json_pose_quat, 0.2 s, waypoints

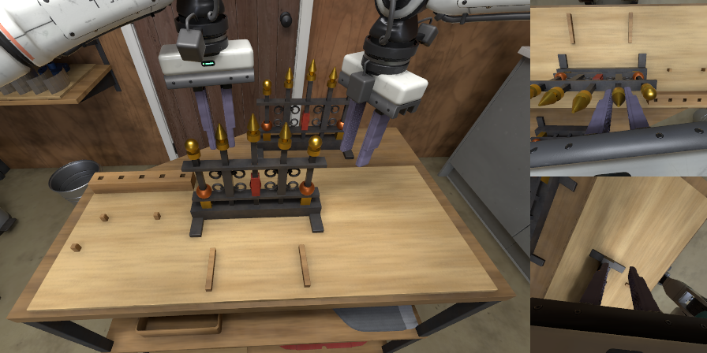R 510 -200 220, 0 -1 -100, -93 -36 0, 39. L 529 58 245, 0 -1 -100, -13 99 -1, 24. Base. Head -3 46. Camera 150 -4 531, 69 -4 -72, -5 -100 0
{"right": {"position": [0.510, -0.200, 0.220], "rotation": [0.005, 0.826, -0.564, 0.005], "gripper": 0.039}, "left": {"position": [0.529, 0.058, 0.245], "rotation": [0.002, -0.063, 0.998, -0.004], "gripper": 0.024}, "base": [0.000, 0.000, 0.000], "head": [-0.053, 0.801]}

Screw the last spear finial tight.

{"right": {"position": [0.510, -0.200, 0.219], "rotation": [0.004, 0.826, -0.563, 0.005]}, "left": {"position": [0.528, 0.059, 0.245], "rotation": [0.006, 0.184, 0.983, 0.000], "gripper": 0.018}, "head": [-0.050, 0.801]}
